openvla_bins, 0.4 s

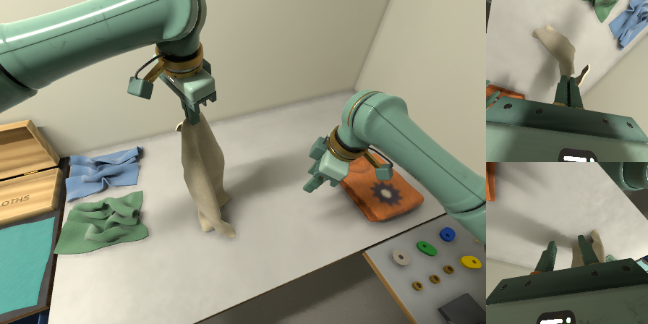R 161 40 541, -23 54 81, -39 71 -59, 42. L -103 -93 473, -6 51 86, -67 -66 35, 3. Base. Head -6 49. Camera 1458, 0 -66 -75

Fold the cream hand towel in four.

146 144 131 129 135 151 97 127 100 132 139 142 169 0 128 128 128 128 128
